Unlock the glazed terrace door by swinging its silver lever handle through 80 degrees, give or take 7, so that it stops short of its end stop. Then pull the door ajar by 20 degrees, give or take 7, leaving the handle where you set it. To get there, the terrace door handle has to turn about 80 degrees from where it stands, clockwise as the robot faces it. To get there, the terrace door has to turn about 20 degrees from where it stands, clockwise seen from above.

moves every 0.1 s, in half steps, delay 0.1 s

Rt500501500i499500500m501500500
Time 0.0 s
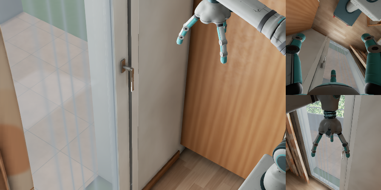C542 R563750605500600500440500420185t500394679i591553679m409553679e626713524

R497504500501500501500t500512500i490494500m510494500
R493512502504500504500
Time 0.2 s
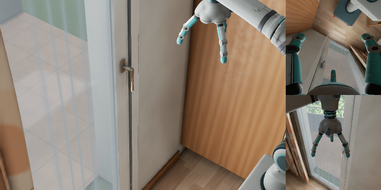C542 R563751605500600501440500420184t500398679i588551679m412551679e626713524

R483528503507498510500t500510499i491495499m509495499
R475542506512498517500t500507499i491495499m509495499
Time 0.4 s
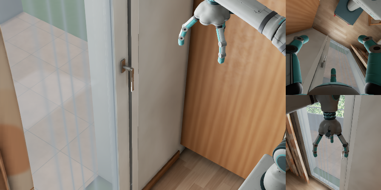C542 R561754605496600503441500419167t500407679i581547679m419547679e628712522

R468556508518498522500t500506500i490494500m510494500
R462564511522498526500t500506500i490494500m510494500
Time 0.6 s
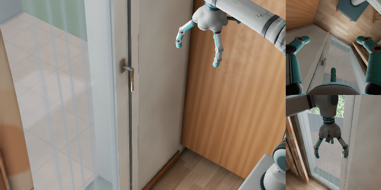C542 R558758606491599507441500419158t500410679i576544679m424544679e629712521

R459568511522498529500t500506500i489494500m511494500
R459568511522498529500t500507500i490494500m510494500
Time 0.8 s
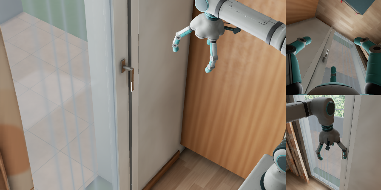C542 R552767608478596517442501419143t500415679i568540679m432540679e636713515

R459568511522500529500t500508500i490494500m510494500
R459568511522500529500t500509500i490494500m510494500
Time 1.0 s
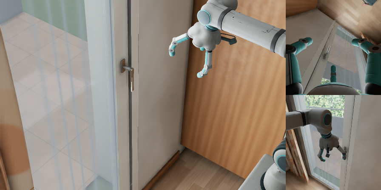C542 R547775610468592524442501419130t500420679i562536679m438536679e640714512

R458568513522500529500t500509500i490494500m510494500
R457568514521500530500t500509500i490494500m510494500
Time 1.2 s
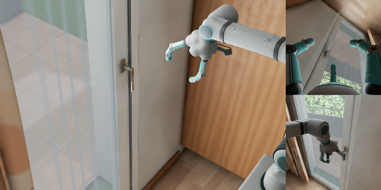C542 R542782611459586531442502419116t500426679i556532679m444532679e642714510

R457568514521500530500t500509500i490494500m510494500
R457568514521500530500t500509500i490494500m510494500
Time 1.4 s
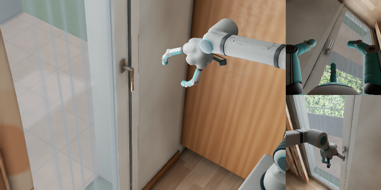C542 R538788613452580536442502419107t500430679i552530679m448530679e643715510

R457568514522500532500t500512500i490494500m511494500
R457568517522500532500t500512500i489494500m511494500
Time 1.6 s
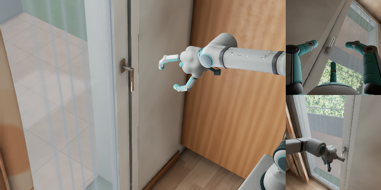C542 R531797615442569543442501419090t500438679i544525679m456525679e642716511

R455568516521500530500t500512500i495498500m505498500
R455570516521500530500t500512500i496498500m504498500
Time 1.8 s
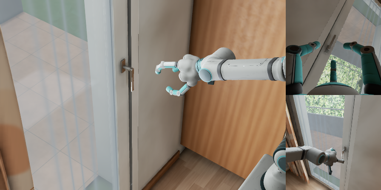C542 R527803617436561546442501419078t500444679i539523679m461523679e641716512

R455566518521502530500t500512500i498499500
R455564518521502530500t500503499i493495498m507495498
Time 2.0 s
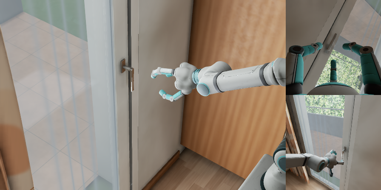C542 R520812619429548552441501419069t500454679i538522679m463522679e631717519

R457560517522500532500t500511496i481489493m518489493
R460558517521500530500t500505499i495497498m505497498
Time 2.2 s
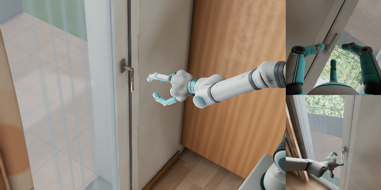C542 R517816621426538555441501419063t500455678i534520678m466519678e627718522

R461552518521502530500t500512498i491495497m509495497
R462546517521502530500t500497502i511507504m489507504
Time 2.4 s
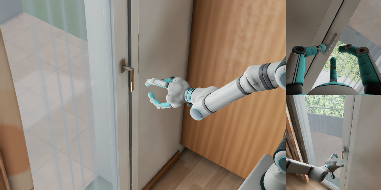C542 R511823624421523558441500419047t500463677i527515675m473515675e612725532

R471540514519500526500t500495502
R478530509516500521500
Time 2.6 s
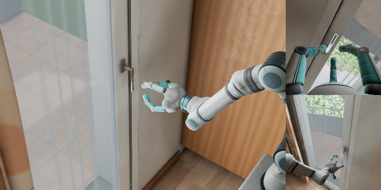C542 R507827625420511559441500419057t500460678i532519678m467519678e603731538

R485520508512502517500i504502501m496502501
R490512505507502512500
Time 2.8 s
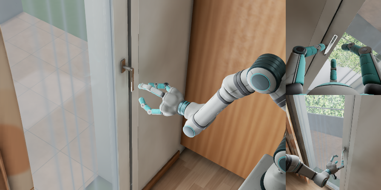C542 R505829626420503560440500420064t500458679i536521679m464521679e597735541

R496508502
hold
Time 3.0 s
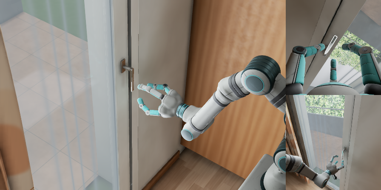C542 R505830626420500560440500420064t500458679i536521679m464521679e596737542

hold
R499500501
R493500504
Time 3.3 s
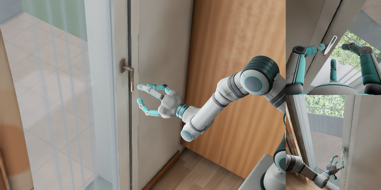C542 R505830626420500560440500420064t500458679i536521679m464521679e595737542

R485500510
R475500518
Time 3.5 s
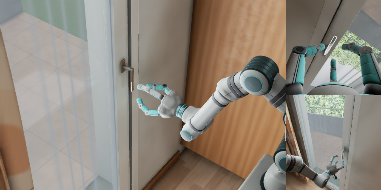C542 R504830627420500560440500420064t500458679i536521679m464521679e594738543

R465500525t500505500i496498500m504498500
R460498528
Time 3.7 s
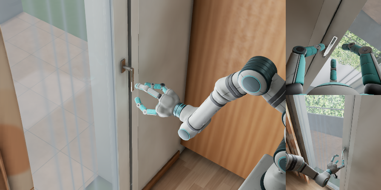C542 R501830629420500560440500420064t500458679i536521679m464521679e593739543

R461498527t500505500i496498500m504498500
R465500522t500505500i496498500m504498500
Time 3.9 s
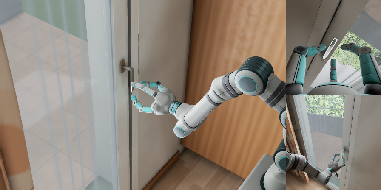C542 R497830632420500560440500420058t500461679i534520679m466520679e591740545

R474500519t500505500i496498500m504498500
R482500513t500505500i496497500m504498500
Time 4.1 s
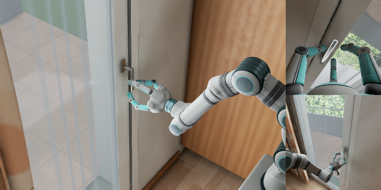C542 R493830634420500560440500420054t500464679i532519679m468519679e589742546

R490500507t500505500i496497500m504498500
Rt500504500i496497500m504498500
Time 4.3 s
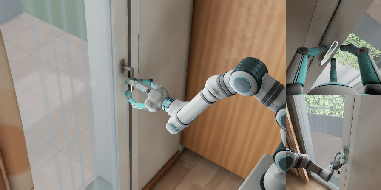C542 R491830636420500560440500420048t500467679i529517679m471517679e588743547

R499498501t500505500i496498500m504497500
Rt500499500i496498500m504497500
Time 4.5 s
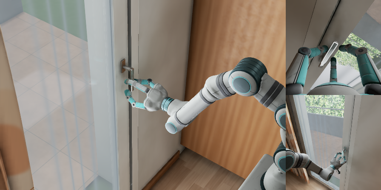C542 R490830636420500560440500420041t500470679i526515679m473516679e588743547

Rt500499500i496498500m504497500
Ri496498500m504498500
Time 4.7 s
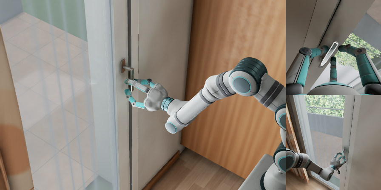C542 R490830637420500560440500420038t500470679i524514679m476514679e588743547

Ri496498500m504498500
Ri496497500m504498500
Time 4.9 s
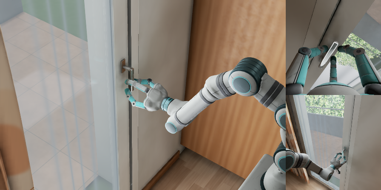C542 R490830637420500560440500420034t500470679i522513679m478513679e588743547

R498498496497500503500i496497500m504498500
R496498493490500507500i496497500m504497500
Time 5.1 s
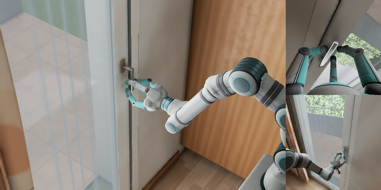C542 R490830637420500560440500420032t500470679i520512679m480512679e588743547

R491496489483500512500i495498500m504497500
R488494483477498519500i495498500m504497500
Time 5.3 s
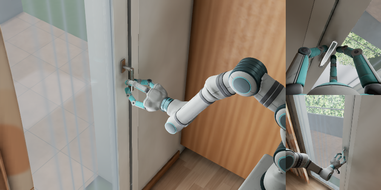C542 R490830636420500560440495420029t500468680i518510679m482511679e588743547

R485492481471498522500i495498500m505498500
R484490479468500522500i495497500m505498500
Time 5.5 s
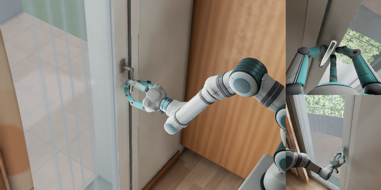C542 R489829634420500560442481421025t500467680i514509679m485508679e587742545

R484488479471500522500i495497500m505497500
R485486481471500522500i495497500m505497500
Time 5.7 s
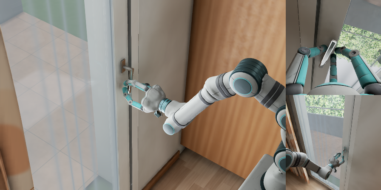C542 R487828632420500560444466425021t500467680i511507679m488507679e587741544

R484484482470498524500i495497500m505497500
R485482483470498524500m505497500
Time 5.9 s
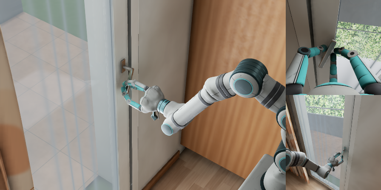C542 R486827630420500560446457428018t500466680i509506679m490506679e587741543

R487480485468500522500t500511496i491494493m509495493
R488480483468500522500t500521490i478488482m521488482
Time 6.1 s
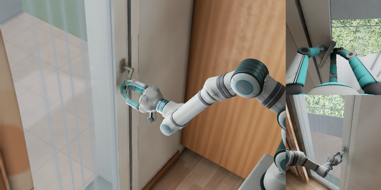C542 R484825628420500560452441435015t500467680i508504680m492504680e588740541

R490478485470498524500t500531484i467483470m532483470
R491478486471498522500t500532482i466482467m534482468
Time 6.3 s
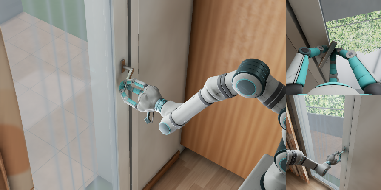C542 R483823627420500560457430443010t500470679i506502677m493502677e589738540

R493476488471500522500i466483468
R493474490470500524500t500530483
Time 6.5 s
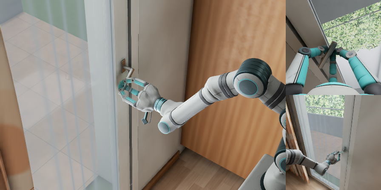C542 R482820625420500560464420451009t500471678i506502677m493502677e590737539

R494474492470500524500
R494472492470500524500i467482469
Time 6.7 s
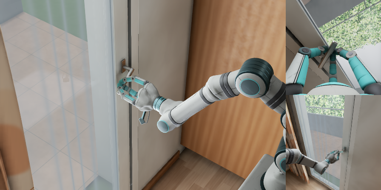C542 R481819625420500560469414459009t500471678i506502677m493502677e591737538

R496472493471500522500
R497474494471498522500
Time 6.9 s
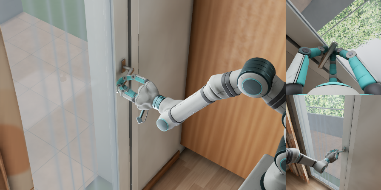C542 R481816624420500560477408469009t500471678i506502677m493502677e592735537

R498476496475498518500
R500482497482500513500
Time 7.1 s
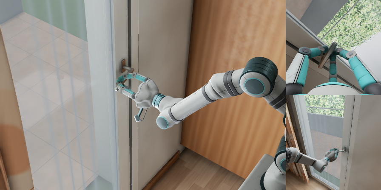C542 R481813624420500560485403480009t500471678i506502677m493502677e593734537

R500488497489500509500
hold
